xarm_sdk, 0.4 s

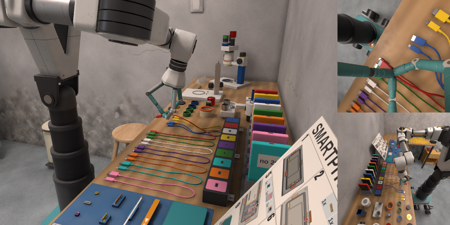R 371 68 45, -27 0 -96, 96 -1 -27, 0, tips 0 -6 164, 6 1 168, -7 1 167. Base. Camera 611 -766 409, -23 90 -36, 97 25 -1
arm.set_servo_cartesian([370.7, 67.6, 44.9, -164.2, 0.2, 89.7])
arm.set_gripper_position(1)
arm.move_thumb(0.0, -5.7, 164.0)
arm.move_index(6.0, 0.9, 167.8)
arm.move_middle(-7.5, 1.4, 167.3)
base.move(0.0, 0.0, 0.0)

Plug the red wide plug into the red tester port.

arm.set_servo_cartesian([451.5, 79.1, 81.4, -183.1, -0.4, 88.5])
arm.set_gripper_position(0)
arm.move_thumb(0.0, -0.8, 162.0)
arm.move_index(-8.2, -4.8, 159.8)
arm.move_middle(5.9, -3.2, 160.0)
base.move(0.0, 0.1, 0.0)
